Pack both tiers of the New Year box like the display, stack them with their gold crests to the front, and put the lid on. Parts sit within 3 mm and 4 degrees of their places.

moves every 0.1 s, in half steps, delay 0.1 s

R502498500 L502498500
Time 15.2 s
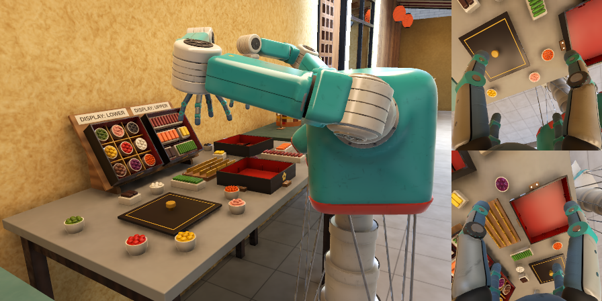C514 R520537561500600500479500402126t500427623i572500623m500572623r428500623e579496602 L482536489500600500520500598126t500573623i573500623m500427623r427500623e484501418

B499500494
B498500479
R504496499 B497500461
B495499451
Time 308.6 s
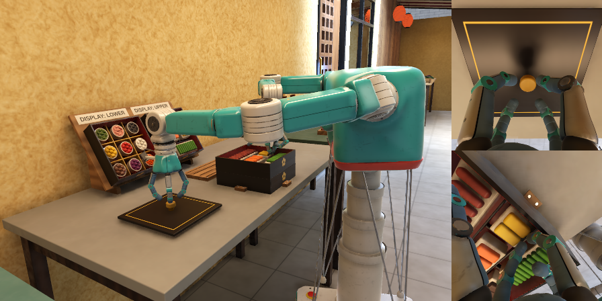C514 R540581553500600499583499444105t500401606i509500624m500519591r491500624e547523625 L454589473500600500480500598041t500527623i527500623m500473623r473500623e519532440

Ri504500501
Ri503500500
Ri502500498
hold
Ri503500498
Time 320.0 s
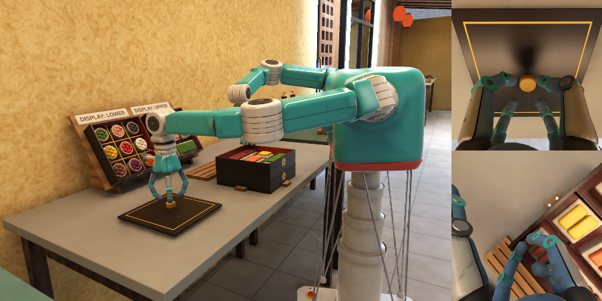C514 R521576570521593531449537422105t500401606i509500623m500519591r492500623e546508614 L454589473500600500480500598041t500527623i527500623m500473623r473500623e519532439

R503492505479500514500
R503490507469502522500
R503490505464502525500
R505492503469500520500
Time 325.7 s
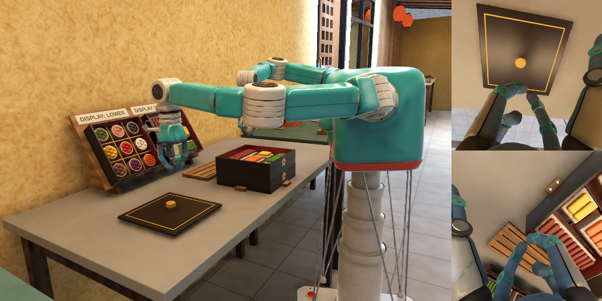C514 R518568580500600499444499417105t500401606i509500623m500519591r492500623e556505640 L460567476500600500462500593104t500599605i508500623m500481591r491500623e519523436

R485504544500500500500 L541490521500462500500
R493508523 L546496524500456500500
R498504508 L555498530502448500500
R502500502 L565498534502440500500
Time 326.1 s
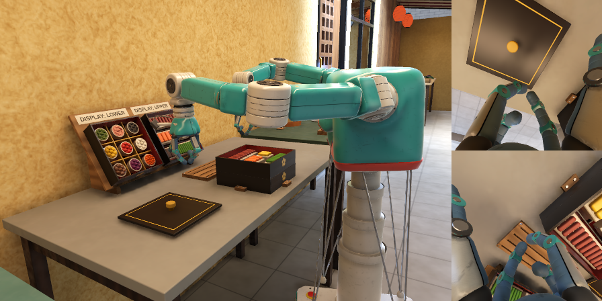C514 R515569588500600499444499417105t500401606i509500623m500519591r492500623e559505645 L469565481500600500435500576104t500599605i508500623m500481591r491500623e521522432

L559496531500444498500
L548496526500454498500
L540498523500460500500
L542498523500460500500
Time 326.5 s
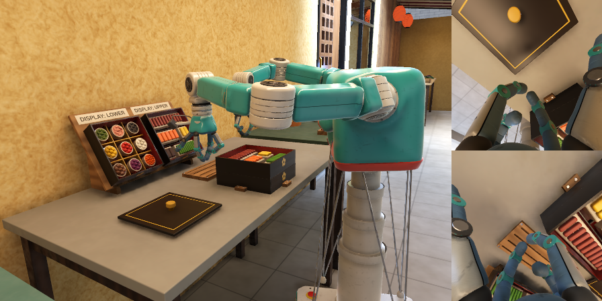C514 R515570588500600499444499417105t500401606i509500623m500519591r492500623e559506645 L481565488500600500411500546104t500599605i508500623m500481591r491500623e523522429

L554496527500450500500
L563496533500440498500
L561498533500442498500
L554498527500450500500
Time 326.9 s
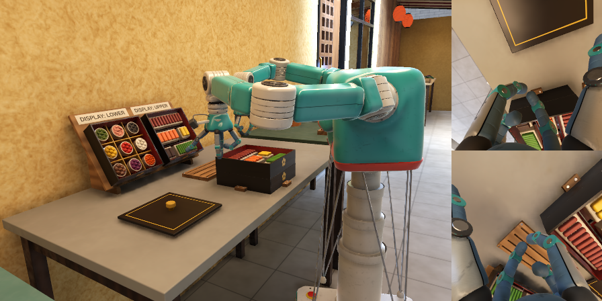C514 R516570588500600499444499417105t500401606i509500623m500519591r492500623e559506645 L493565494500600501400500509104t500599605i508500623m500481591r491500623e523522428

L544496523500458500500
L541496521500462498500
L550498527500452498500
L561498533500442500500
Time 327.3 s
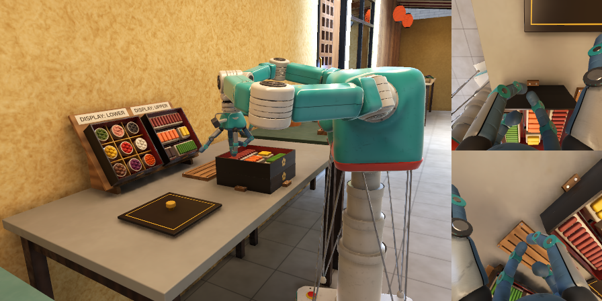C514 R516570588500600499444499417105t500401606i509500623m500519591r492500623e559506645 L503565499500600501403500476104t500599605i508500623m500481591r491500623e522522430

L568496536500436500500
L570496537500434500500
L568500536500436498500
L561506533500442498500
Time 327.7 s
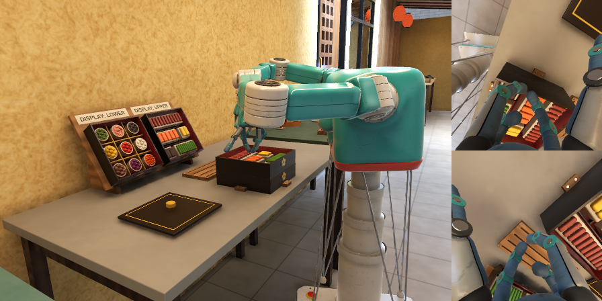C514 R516570588500600499444499417105t500401606i509500623m500519591r492500623e559506645 L518566507499600500425500434104t500599605i508500623m500481591r491500623e520522434

L540514523498460500500
L520522510495480503500
L509526506483492513500
L507526506467498522500e480476569
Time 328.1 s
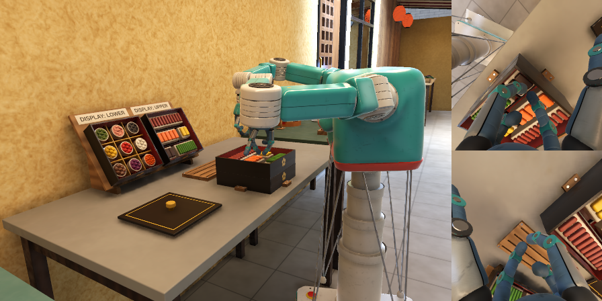C514 R516570588500600499444499417105t500401606i509500623m500519591r492500623e559506645 L525570511497600497445496417104t500599605i508500623m500481591r491500623e518523440

L507520507456500528500e480440598
L507514507453502529500e490418616
L509508508465502521500e512378611
L505504503481500512500e536350591
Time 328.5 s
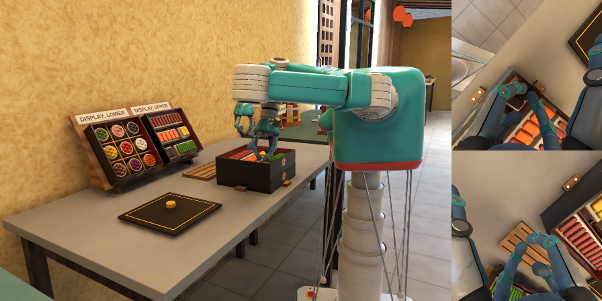C514 R515570588500600499444499417105t500401606i509500623m500519591r492500623e559505645 L526575512478591466448459424104t500599605i508500623m500481591r491500623e514512461

L500500498488498508500e553362580
L498498498493498507500e545410560
L498496498
hold
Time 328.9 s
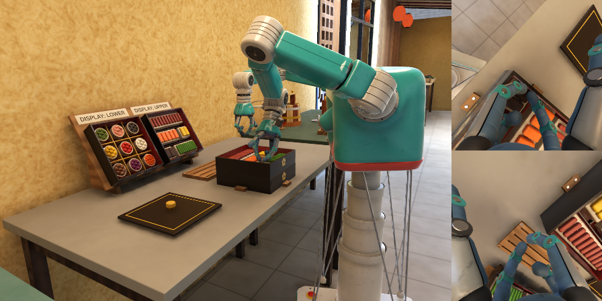C514 R516570588500600499444499417105t500401606i509500623m500519591r492500623e559506645 L526575512472587458452450428104t500599605i508500623m500481591r491500623e523485479

hold
L502498500
L502504502
L499512504
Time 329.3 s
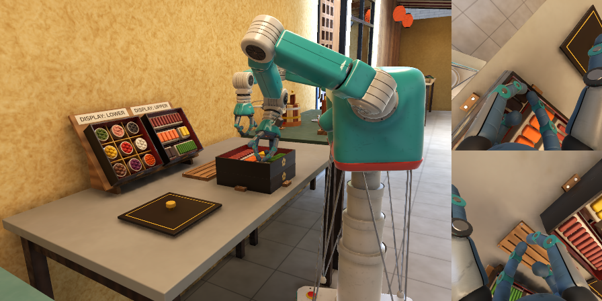C514 R516570588500600499444499417105t500401606i509500623m500519591r492500623e559506645 L525575512472587459452450427104t500599605i508500623m500481591r491500623e524485479

L500516502e504498519
L500516500e513486527
L502508502e514486523
L504506503e510490518
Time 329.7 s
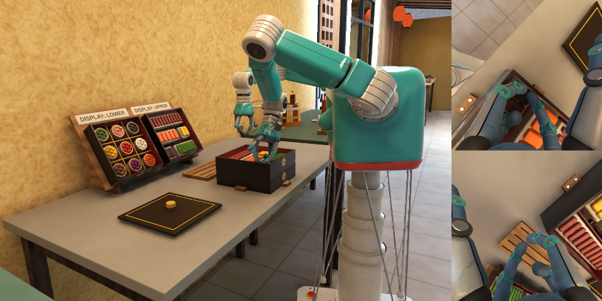C514 R516570588500600499444499417105t500401606i509500623m500519591r492500623e559505645 L525578513472587458453450428104t500599605i508500623m500481591r492500623e525484482

L504506501e505496513
L505504503i502500501r498500501e502500509
Lr497500502
Li504500503r496500502
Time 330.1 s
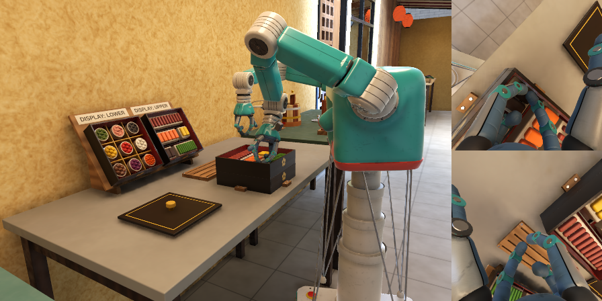C514 R516570588500600499444499417105t500401606i509500623m500519591r492500623e559505645 L525578513472587458453450428104t500599605i507500622m500481591r493500622e527482485

L502504498i505500503r494500503
Li507500504r492500504
hold
hold
hold
L502504498
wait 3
L500492498
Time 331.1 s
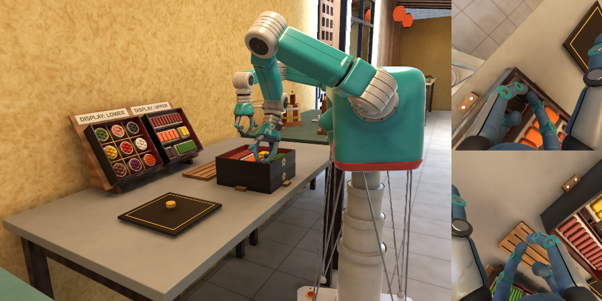C514 R516570588500600499444499417105t500401606i509500623m500519591r492500623e559506645 L525578513472587459453450427104t500599605i507500623m500481591r492500623e527482485

L500480498503502496500
L501476496517502489500i498500498r502500498
L501478494531500480500
L499486494533500478500
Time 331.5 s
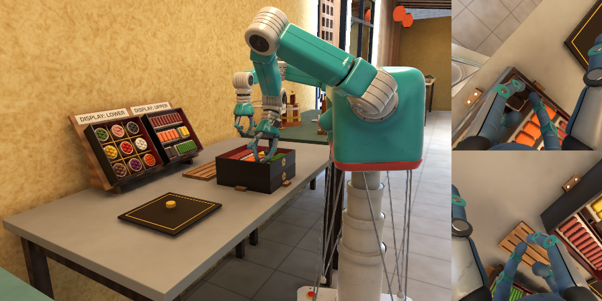C514 R516570588500600499444499417105t500401606i509500623m500519591r492500623e559506645 L525575513477591466449460424104t500599605i511500625m500481591r488500625e527480479

Lr502500499
L500496500
L502496502500500500500
hold
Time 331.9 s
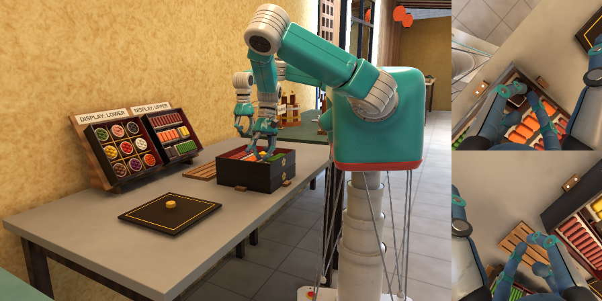C514 R516570588500600499444499417105t500401606i509500623m500519591r492500623e559505645 L525574513485596477446472420104t500599605i508500623m500481591r491500623e525480467

hold
L500496498512500492500
L499492496528498483500
L498492491533498480500
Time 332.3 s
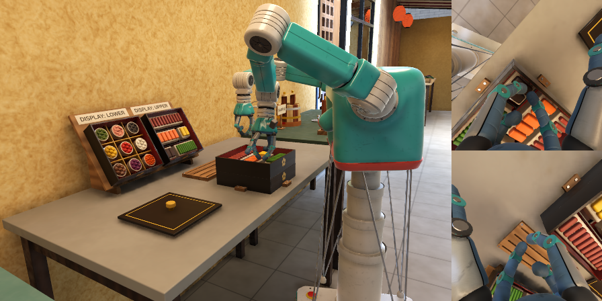C514 R516570588500600499444499417105t500401606i509500623m500519591r492500623e559505645 L525574513489598484446480418104t500599605i508500623m500481591r491500623e525481464

L497494495526500483500
L500494500517500489500
hold
hold
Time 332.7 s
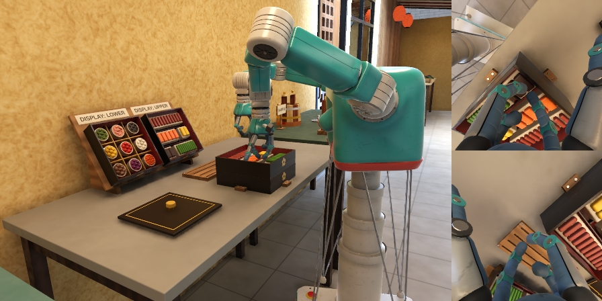C514 R516570588500600499444499417105t500401606i509500623m500519591r492500623e559506645 L525573513500600501445500416104t500599605i508500623m500481591r491500623e525485449

hold
Lt500501499
Lt500499501i505500502m500499505r495500502
Lt500491507i523500506m500489521r477500506
Lt500482514i546500505m500467532r454500505
Lt500478515i556500499m500452526r444500499
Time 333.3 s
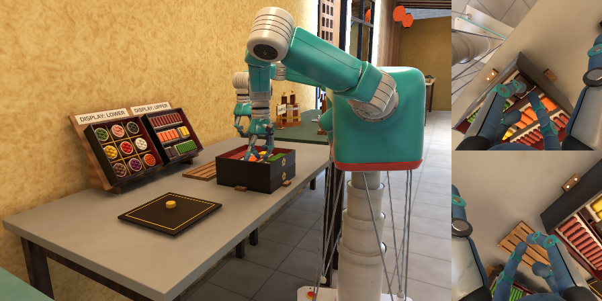C514 R516570588500600499444499417105t500401606i509500623m500519591r492500623e559506645 L525573513500600500445500416104t500597607i514500625m500479598r486500625e525485449

Lt500483511i546500495m500457512r455500495
Lt500490506m500473501
Li512500496m500489498r488500496
Lt500498501
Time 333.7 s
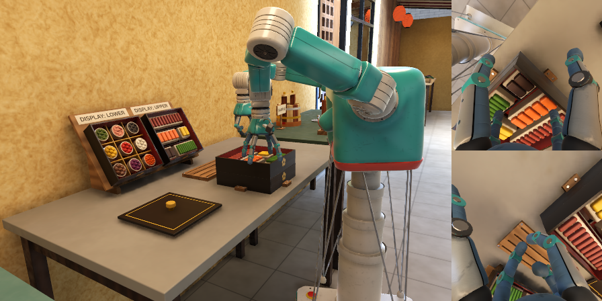C514 R516570588500600499444499417105t500401606i509500623m500519591r492500623e559506645 L525573513500600500445500416126t500576622i569500625m500431624r432500625e525485449

Lt500497500i500500499m500501500r500500499
R500490502 L500490498500502500500t500489500i491500499m500510500r509500499
R499482506 L498478498500504500500t500488500i489500500m500512500r511500500
R493482513 L487470491500514500500t500489499i489500499m500511499r510500499
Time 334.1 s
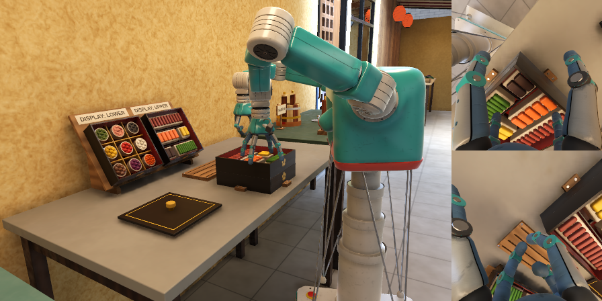C514 R515569588500600499444499417105t500401606i509500623m500519591r492500623e559505645 L525572513500600500445500417126t500570624i570500624m500431624r431500624e525485449

R490490520 L473468482500528500500t500492499i489500499m500510499r511500499
R481496535 L468478479500532500500t500494500i489500500m500511500r511500500
R469496551 L470490479500532500500t500495500i488500500m500512500r512500500
R466496554 L460496475500540500500t500495500i488500500m500512500r512500500
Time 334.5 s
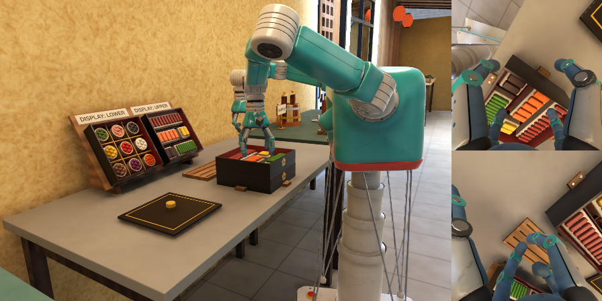C514 R512567593500600500444499417105t500401606i509500623m500519591r492500623e560505646 L520567510500600500431500427099t500557623i555500623m500445623r445500623e527485443

R471496549502498500500 L445498468500552502500t500493500i488500500m500512500r512500500
R476498538 L439498461500562500500t500492500i488500500m500512500r512500500
R481502531 L435498460500566500500t500491500i488500500m500512500r512500500e501520478
R484520527 L433498460500566502500t500491500i488500500m500512500r512500500e502516478
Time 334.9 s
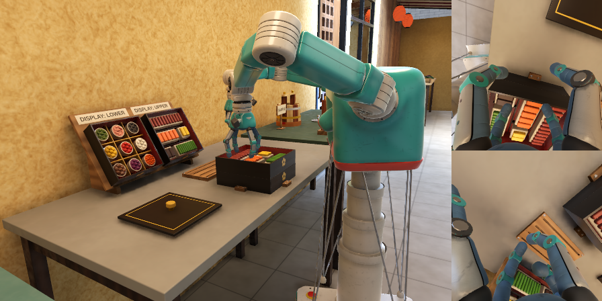C514 R505567604500600500445500417105t500401606i509500623m500519591r492500623e562507649 L508567503501600500409501458078t500550623i542500623m500459623r458500623e527489437

R485538525 L435498460500566502500t500491500i489500500m500511500r511500500e499520484
R490542516 L442498466500560500500t500488500i495500500m500505500r505500500
R496532507 L453498472500548500500t500488500i496500500m500504500r504500500
R502516502 L462496476500540502500t500491500
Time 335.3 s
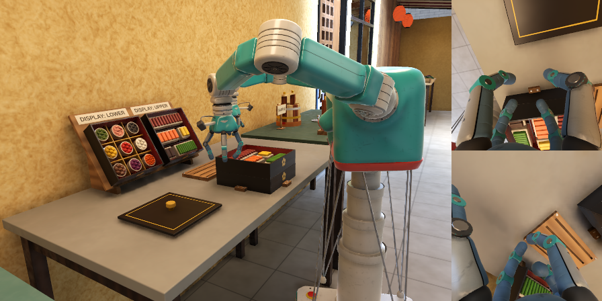C514 R502574609500600500445500417105t500401606i509500623m500519591r492500623e561511649 L493567495501600500400501505054t500538623i529500623m500471623r471500623e527494434

L464496478502538502500t500491497i483500494m500517494r517500494
R502498498 L454498474500546500500t500496500i499500500m500501500r501500500
L443498468500558500500t500491498i488500496m500512496r512500496
L436498464500564500500t500500501i507500502m500493502r493500502
